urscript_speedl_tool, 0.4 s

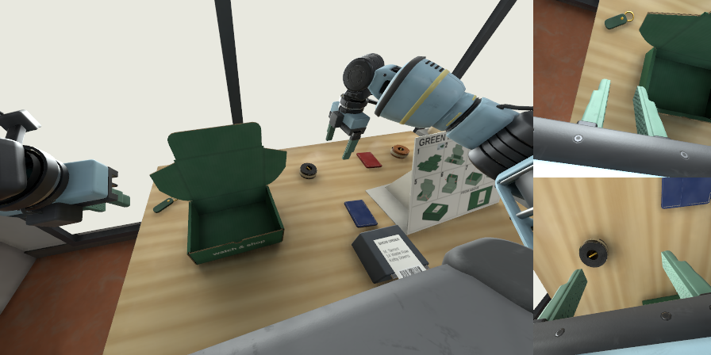R 226 335 468, 0 100 0, 26 0 -97, 92. L -282 263 191, -12 90 42, 96 0 26, 30. Base. Head -15 46. Camera 527, 0 72 70, 100 0 0

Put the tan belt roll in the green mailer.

speedl(in_tool([0.000, 0.000, 0.000, 0.00, 0.00, 0.00]), a=5) # right
rq_move(41) # right
speedl(in_tool([0.000, 0.000, 0.000, 0.00, 0.00, 0.00]), a=5) # left
rq_move(186) # left
set_base([0.007, -0.035, 0.000])
set_head([0.00, 0.00])
